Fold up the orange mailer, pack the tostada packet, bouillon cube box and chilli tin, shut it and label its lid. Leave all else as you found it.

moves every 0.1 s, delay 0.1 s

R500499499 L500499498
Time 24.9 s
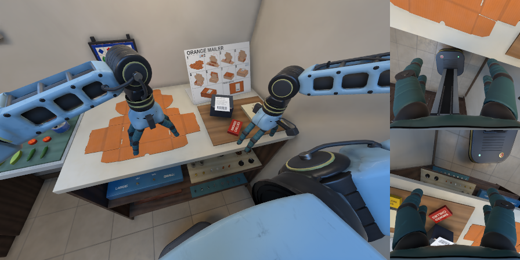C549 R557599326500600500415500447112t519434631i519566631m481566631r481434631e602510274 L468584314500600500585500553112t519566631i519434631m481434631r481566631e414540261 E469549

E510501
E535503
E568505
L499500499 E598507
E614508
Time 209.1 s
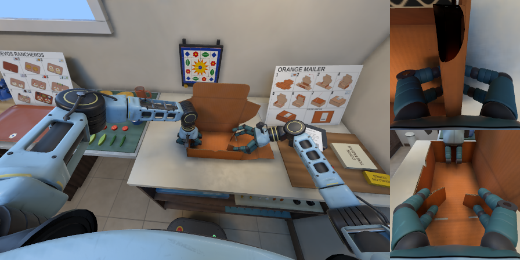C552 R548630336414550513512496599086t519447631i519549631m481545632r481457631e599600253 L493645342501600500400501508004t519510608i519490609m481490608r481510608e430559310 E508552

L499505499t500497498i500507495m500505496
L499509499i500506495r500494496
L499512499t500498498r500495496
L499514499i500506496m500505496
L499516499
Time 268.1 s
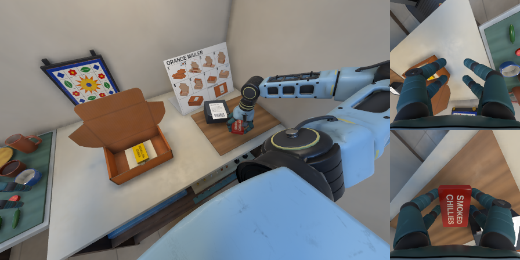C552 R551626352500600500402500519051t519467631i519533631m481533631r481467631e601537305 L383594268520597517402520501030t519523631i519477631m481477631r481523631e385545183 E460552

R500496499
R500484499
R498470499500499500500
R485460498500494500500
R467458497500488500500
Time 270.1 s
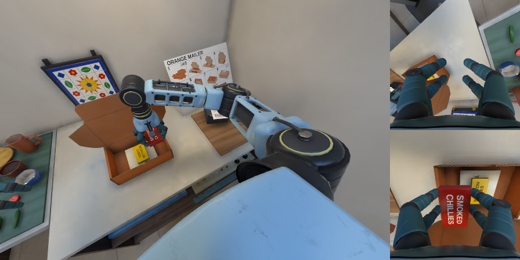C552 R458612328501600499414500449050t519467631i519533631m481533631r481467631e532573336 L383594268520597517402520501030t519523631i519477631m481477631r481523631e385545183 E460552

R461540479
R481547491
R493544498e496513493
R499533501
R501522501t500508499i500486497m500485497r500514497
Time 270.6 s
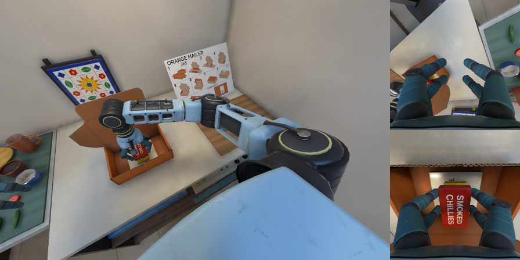C552 R441625319501600499414501449050t519467631i519533631m481533631r481467631e517577330 L384594268520597517402520501030t519523631i519477631m481477631r481523631e386545183 E460552

Rt500503499i500495499m500495499r500505499
Rt500499500i500501500m500501500r500499500
Rt500497500i500503500m500503500r500497500
Rt500495500i500505500m500505500r500495500
Rt500491500i500509500m500509500r500492500
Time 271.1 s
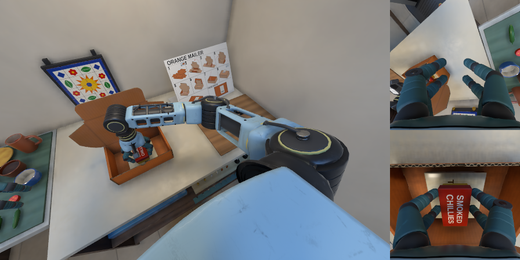C552 R441631319500600500414500449056t519464631i519536631m481536631r481464631e517579329 L384594268520597517402520501030t519523631i519477631m481477631r481523631e386545183 E460552

Rt500494500i500507500m500507500
Ri500504500m500504500r500496500
R501500500
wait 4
R502500500
R503500501
hold
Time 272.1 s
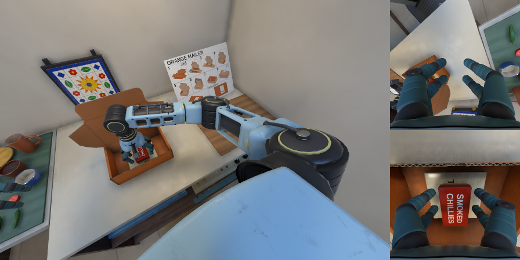C552 R441631319500600500414500449069t519458631i519542631m481542631r481458631e517579329 L384594268520597517402520501030t519523631i519477631m481477631r481523631e386545183 E460552

R502499500
hold
hold
R502490499
R502480499
R503466499
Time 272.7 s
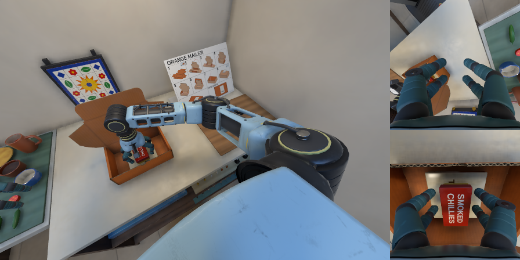C552 R441631319500600500414500449069t519458631i519542631m481542631r481458631e517578329 L384594268520597517402520501030t519523631i519477631m481477631r481523631e386545183 E460552

R505455500500498501500t500507500i500494500m500494500r500506500
R516446509499490503500t500513500i500488500m500488500r500512500
R529442520498479506500t500513500i500488500m500488500r500512500
R544448533497467509500t500512500i500488500m500488500r500512500
R554456542497459512500t500501500i500495500m500496500r500504500
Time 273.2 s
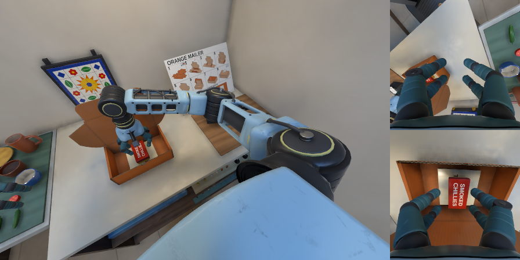C552 R445613322497600499419497442049t519468631i519534631m481534631r481466631e522573334 L384594268520597517402520501030t519523631i519477631m481477631r481523631e386545183 E460552

R557464545497457513500t500505499i500492498m500492498r500508498
R555469543497459512500t500504500i500495500m500495500r500505500
R548475538498464510500i500495500m500495500r500505500
R539479531498470508500t500502500i500495500m500495500r500505500
R529485523498477506500t500509498i500485496m500485496r500515496
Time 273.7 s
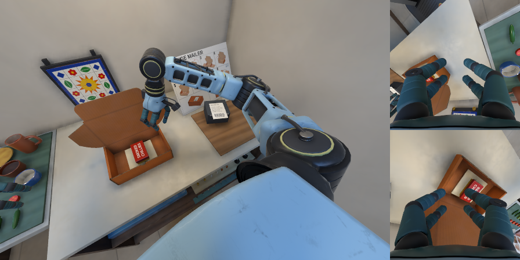C552 R463599336484598490458484411033t519476631i519525630m481525631r481475631e546567338 L383594268520597517402520501030t519523631i519477631m481477631r481523631e385545183 E460552

R521489516499484505500t500503499i500496499m500495499r500505499
R513493509t500499501i500503501m500503501r500497501
R507497504500496501500
R503499501
hold
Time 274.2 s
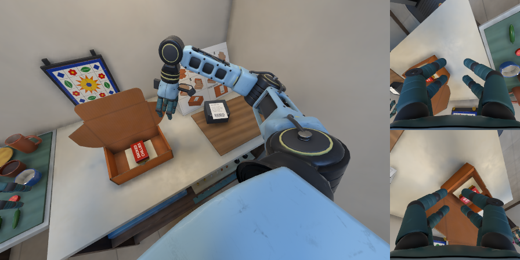C552 R472594344480597483484480403024t519479630i519519630m481519630r481481630e555565338 L383594268520597517402520501030t519523631i519477631m481477631r481523631e385545183 E460552

hold
hold
hold
B498502495
B493507481
B487513463
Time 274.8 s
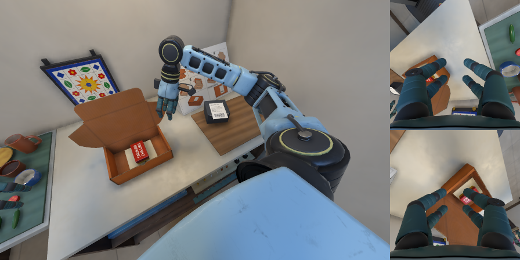C552 R473594344480597483485480403029t519477631i519523631m481523631r481477631e555565338 L383594268520597517402520501030t519523631i519477631m481477631r481523631e385545183 E460552

B484518452
B483519452
B486515461
B492508477
R499501503
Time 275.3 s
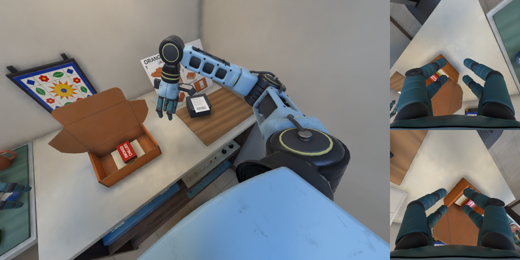C552 R473593345480597484485480403029t519477631i519523631m481523631r481477631e554565339 L383593268520597517402520501030t519523631i519477631m481477631r481523631e385545184 E460552

hold
hold
hold
hold
hold
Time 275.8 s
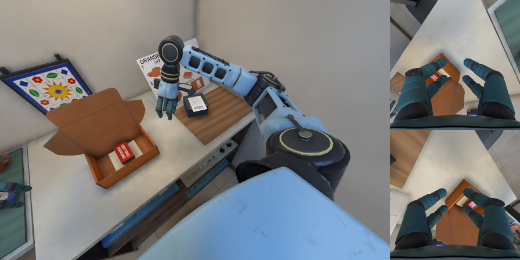C552 R473594344480597483485480403029t519477631i519523631m481523631r481477631e555565337 L383594268520597517402520501030t519523631i519477631m481477631r481523631e385545182 E460552

hold
hold
hold
hold
hold
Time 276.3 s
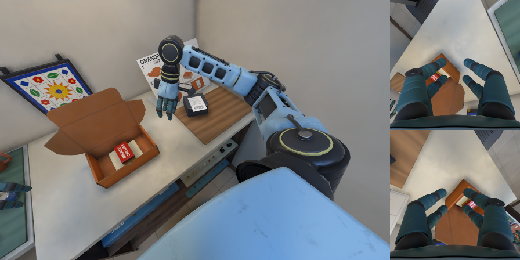C552 R473594345480597483485480403029t519477631i519523631m481523631r481477631e554565338 L383594268520597517402520501030t519523631i519477631m481477631r481523631e385545183 E460552

hold
hold
E503500
E521497
E551494
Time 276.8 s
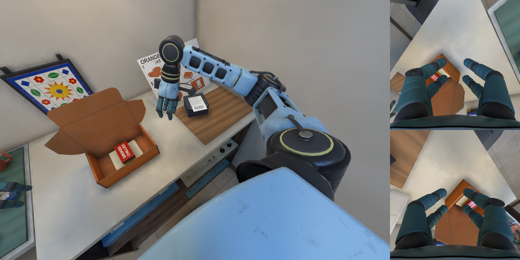C552 R474594345480597483484480403029t519477631i519523631m481523631r481477631e555565338 L384594269520597517402520502030t519523631i519477631m481477631r481523631e385545184 E461552

E582490
E601487
E599487
E576490
hold
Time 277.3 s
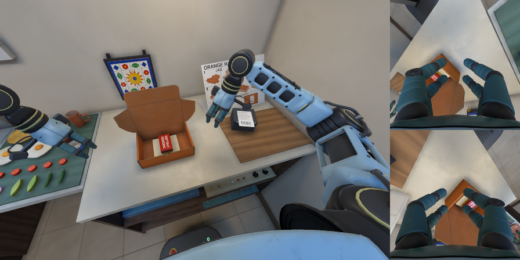C549 R525595344475597494444480420029t519477631i519523631m481523631r481477631e596566303 L412595315525597507412520544030t519523631i519477631m481477631r481523631e376546237 E486549

hold
hold
hold
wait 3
R497496505502495501500 L503496506502504500500
R494493513503489502500 L507493514503508500500
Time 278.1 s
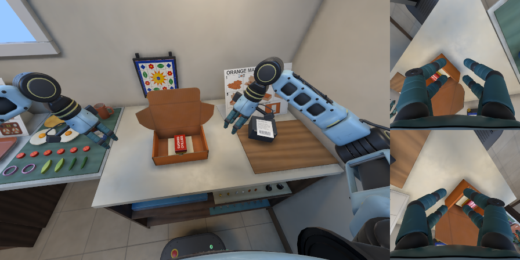C548 R537595341474597496436480426029t519477631i519523631m481523631r481477631e603567292 L421595323526597504417520553030t519523631i519477631m481477631r481523631e378546250 E492548

R489488525505482503500 L512488525506515500500
R484484535507475503500 L516484536508520499500
R479479546510467504500 L521479548511527499500
R475475554513460506500 L525475557513532499500
R472474559515456507500 L529473562515536499500e542491552
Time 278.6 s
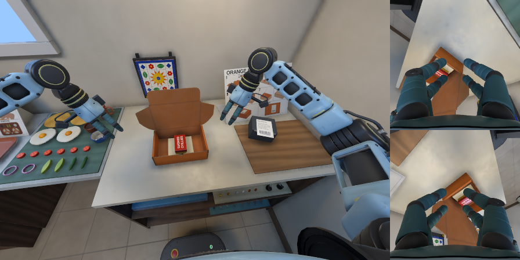C548 R532590352472596495458483411029t519477631i519523631m481523631r481477631e594565299 L425590334527596506431516570030t519523631i519477631m481477631r481523631e382545260 E492548

R471478558515455507500 L531477562515536499500e549492552
R471497545513465505500 L531495552513529499500e545499543
R473517528509477503500 L529516538510520499500e536509533
R478531513 L524531523e524513521
R482534504504495500500 L519535512
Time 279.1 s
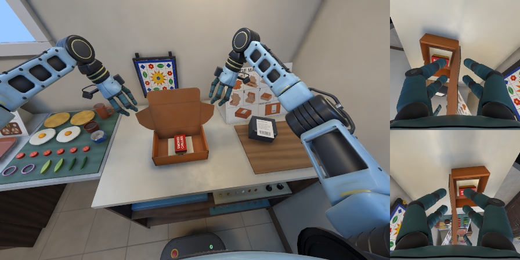C548 R522585371466594493508496400029t519477631i519523631m481523631r481477631e572556309 L435584355532594508465504594030t519523631i519477631m481477631r481523631e399543278 E492548

R488529499 L513530505
R492522498 L509522502
R495513498 L505514500
hold
hold
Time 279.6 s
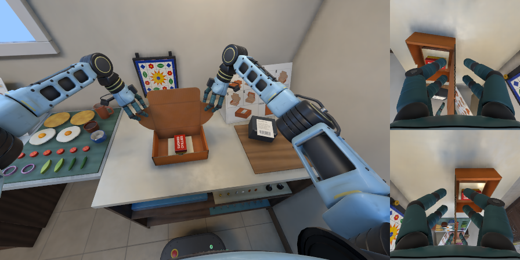C548 R516596373466594495515500401029t519477631i519523631m481523631r481477631e569561309 L442596361533594510471500596030t519523631i519477631m481477631r481523631e402547281 E492548

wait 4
L501499498
L502499498
hold
hold
hold
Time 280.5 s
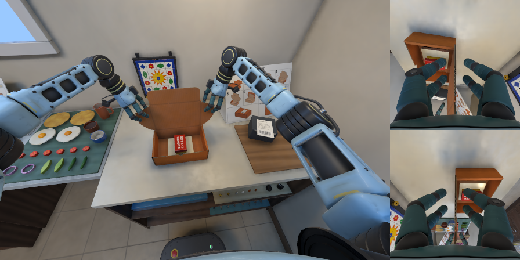C548 R515597373466594495515500401029t519477631i519523631m481523631r481477631e569561309 L442597361533594510471500596030t519523631i519477631m481477631r481523631e402548281 E492548

hold
Rt500505500i500495500m500495500r500505500 Lt500495500i500505500m500505500r500496500
hold
Rt500505500i500495500m500495500r500505500 Lt500495500i500505500m500505500r500496500
Rt500505500i500495500m500495500r500505500 Lt500495500i500505500m500505500r500496500
Rt500505500i500495500m500495500r500505500 Lt500495500i500505500m500505500r500496500
Rt500505500i500495500m500495500r500505500 L500499499t500495500i500505500m500505500r500496500
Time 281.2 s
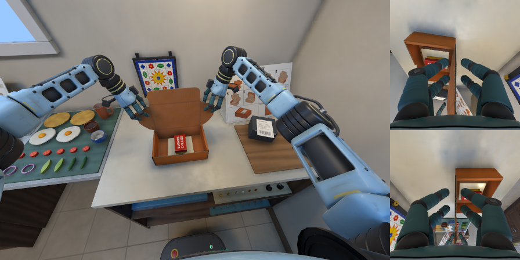C548 R515597373466594495515500401018t519483631i519517631m481517631r481482631e569561309 L442597361533594510471500596019t519517631i519482631m481483631r481519631e402548281 E492548

Rt500505500i500495500m500495500r500505500 Lt500495500i500505500m500505500r500496500
Rt500505500i500495500m500495500r500505500 Lt500495500i500505500m500505500r500496500
Rt500505500i500495500m500495500r500505500 Lt500495500i500505500m500505500r500496500
Rt500505500i500495500m500495500r500505500 Lt500495500i500505500m500505500r500496500
Rt500505500i500495500m500495500r500505500 Lt500495500i500505500m500505500r500496500
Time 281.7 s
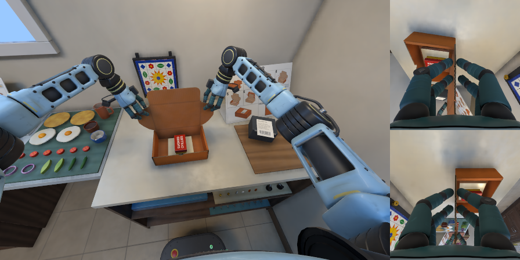C548 R515597373466594495515500401003t519491631i519510631m481510631r481490631e569561309 L442597361533594510471500596004t519509631i519489631m481490631r481513631e402548281 E492548

Rt500501500i500499500m500499500r500503500 Lt500499500i500501500m500505500r500496501
Rt500511494i500483492m500484492r500516492 Lt500499499i500502499m500502499r500501500
Rt500521486i500469478m500469479r500530479 Lt500488494i500518491m500517491r500485493
Rt500528480i500460467m500461468r500538468 Lt500477487i500532479m500531479r500471481
R501499498t500526482 Lt500471480i500540467m500539467r500462470
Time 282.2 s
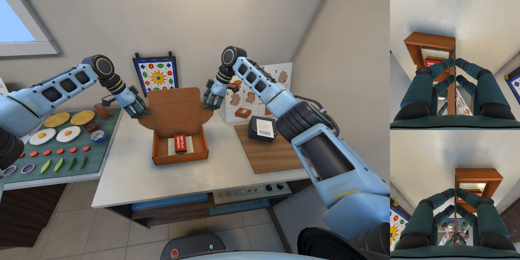C548 R515597373466594495515500401000t519495631i519508631m481507631r481494631e569561309 L442597361533594510471500596000t519507631i519492631m481493631r481509631e402548281 E492548

R501499495500506500500 L501499496501495500500i500539468m500538468r500464472
R502499490501518500500 L502499492502486500500t500473481
R501499484503531501500r500536470 L504499487503476500500m500537469
R500500478504543502500e542518484 L507499482504466500500
R497501473505552504500 L510500479506457499500
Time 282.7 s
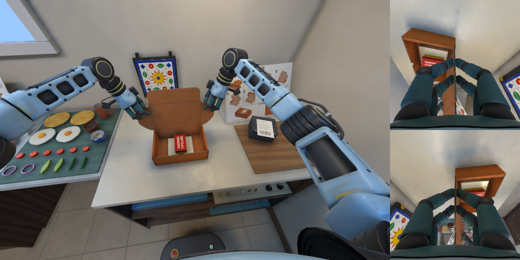C548 R515597371466594501500501400000t519495630i519507631m481507630r481494630e574564307 L443597359531594515460498592000t519505630i519493631m481495630r481507630e399547278 E492548

R494502470506560505500 L514502476508449498500
R490504467508565508500 L518504474510442495500e485488483
R486507466511568511500 L522507473514436493500e494489492
R483509467514568515500 L525509474517434490500
R481511471516566518500 L527511477520435487500
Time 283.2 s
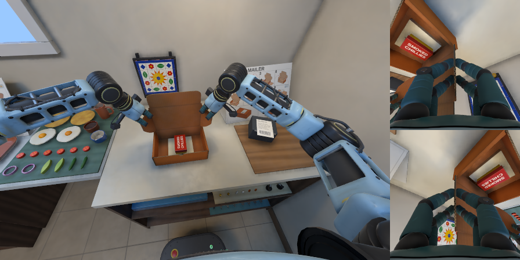C548 R513599362476590537427508432000t519495630i519507630m481507630r481495630e588571301 L448598352511590542410491543000t519505630i519493631m481495630r481507630e391544271 E492548

R483512476517554518500 L523512481521446487500
R489512480517536515500 L517513483521464490500
R494510484515519510500 L511511486517480494500
R497507489
R499503494505503503500 L504504495505497499500
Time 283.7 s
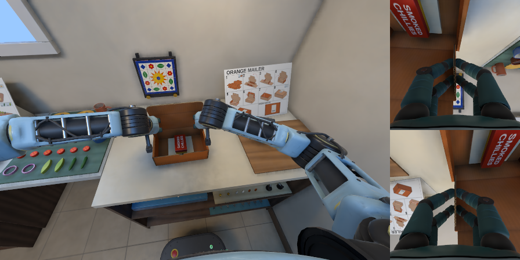C548 R508603353494575566400497494000t519495630i519507630m481506630r481494630e584580300 L455602345487575565403503477000t519505630i519493631m481495630r481507630e395546276 E492548

R499501497
hold
hold
hold
R500505494507499500500 L502506494506500501500
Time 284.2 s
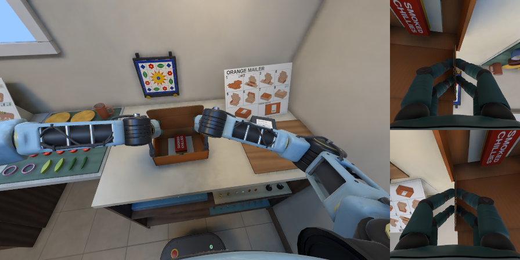C548 R508604352494572569400495497000t519495630i519507630m481506630r481494630e585581298 L456603343485572568404505474000t519505630i519493631m481495630r481507630e395547276 E492548

R501511488513499501500 L502512488513500503500
R503517484520498501500 L502518484519502504500
R503521483523497501500 L502522483522503506500
R504524483525496501500e511511485 L502525483524504506500e506525505
R503527484527496501500e513517479 L502528484526503507500e511528508
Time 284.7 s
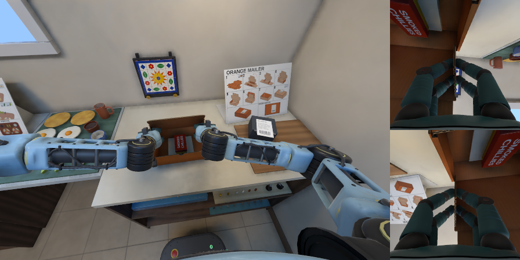C548 R509608348492555583400494494000t519495630i519507630m481506630r481494630e588585295 L456608339484555582403506477000t519505630i519493631m481495630r481507630e395552276 E492548

R503528485527496501500 L501529486526503506500
R502527487525497501500 L501528488524502506500e515537506
R501521489519498501500 L501523491519502504500e512534502
R500515492513498501500 L501516493513501503500e508528499
R499508495508499500500 Le504518498
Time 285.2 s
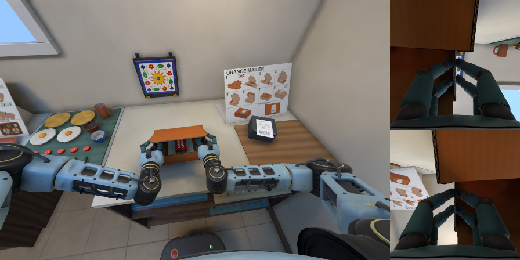C548 R510618343488525596401495489000t519495630i519507630m481506630r481494630e592592287 L456617335484525595402505482000t519505630i519493631m481495630r481507630e399564279 E492548

R499503497503499500500 L500504498
R499494501495500499500 L499495501494500500500
R499485504487500498500t500520488i500469478m500470479r500530479 L499487504486499499500t500480488i500532478m500530479r500472482
R498478508480500496500t500507497i500488495m500489495r500511495 L499480508480499498500t500493496i500512494m500511494r500490495
R498476509478500496500t500499500i500501500m500501500r500499500 L499478509478500498500t500501500i500499500m500499500r500501500
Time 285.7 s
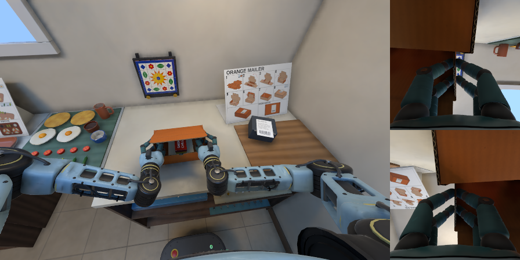C548 R510617343487529595401495488000t519494630i519507630m481506630r481494630e592592287 L456616335484529594402505482000t519506630i519493631m481495630r481507630e398566277 E492548

R498479507481500497500t500497500i500503500m500503500r500497500 L499481508481500498500t500503500i500497500m500497500r500503500
R498484504487499498500t500496500i500505500m500505500r500495500 L499485505487501498500t500504500i500495500m500495500r500504500
R498490501492499498500t500492500i500508500m500508500r500492500 L500491502492500499500t500508500i500492500m500491500r500508500
R499495499t500492500i500506500r500492500 Lt500508500r500509500
Rt500493499r500496500 Lt500507500i500496500r500505501
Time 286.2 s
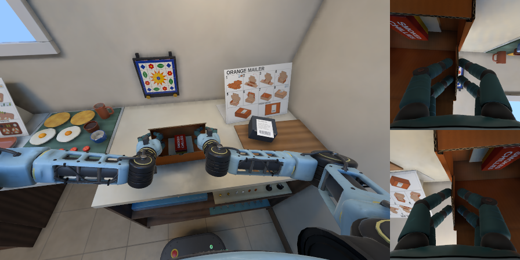C548 R509611345488548587401497489012t519486631i519513631m481513631r481486631e592587291 L456611337485548587402504481011t519514631i519487631m481488631r481514630e394558275 E492548

Rm500502500 Lr500500501
Rt500498500 Lt500499500
Rt500502501
Rt500503501
hold
Lt500499500
